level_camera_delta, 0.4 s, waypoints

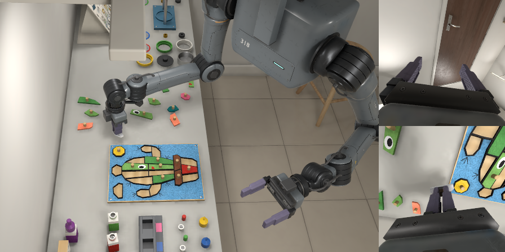R -164 1398 1174, 1 100 1, 47 0 -88, 11. L 266 1072 654, -87 3 -49, 49 0 -87, 94. Base. Camera 1470, 6 75 65, 100 -8 0

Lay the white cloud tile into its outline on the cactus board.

R515500355499529500489 L500500500 B500500500
